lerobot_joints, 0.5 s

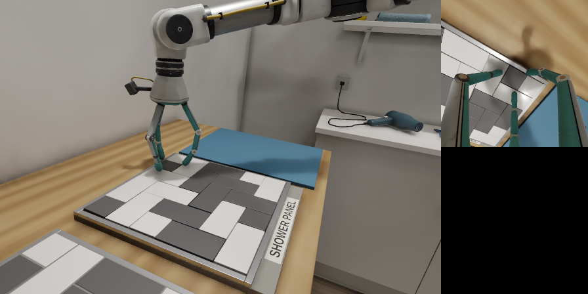R joints 87 35 -105 75 92 -73 133, 678 -259 34, -1 0 -100, -5 -100 0, 63, tips 0 -38 199, 33 19 200, -33 19 200. Torso joints 467. Base. Camera 373 253 303, 30 -88 -36, -93 -35 8
{"j1.pos": 87.3, "j2.pos": 35.3, "j3.pos": -105.4, "j4.pos": 75.3, "j5.pos": 92.2, "j6.pos": -73.2, "j7.pos": 132.6, "grip.pos": 36, "thumb_x.pos": 0.0, "thumb_y.pos": -38.1, "thumb_z.pos": 199.4, "index_x.pos": 33.1, "index_y.pos": 18.9, "index_z.pos": 199.7, "middle_x.pos": -33.0, "middle_y.pos": 18.7, "middle_z.pos": 199.6, "t1.pos": 466.9, "forward.pos": 0.0, "left.pos": 0.0, "turn_left.pos": 0.0}

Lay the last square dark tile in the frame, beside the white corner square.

{"j1.pos": 91.6, "j2.pos": 40.1, "j3.pos": -104.7, "j4.pos": 87.9, "j5.pos": 91.8, "j6.pos": -76.5, "j7.pos": 140.1, "grip.pos": 46, "thumb_x.pos": 0.0, "thumb_y.pos": -49.1, "thumb_z.pos": 199.3, "index_x.pos": 42.8, "index_y.pos": 24.5, "index_z.pos": 199.7, "middle_x.pos": -42.7, "middle_y.pos": 24.9, "middle_z.pos": 199.6, "t1.pos": 466.9, "forward.pos": 0.0, "left.pos": 0.0, "turn_left.pos": 0.0}
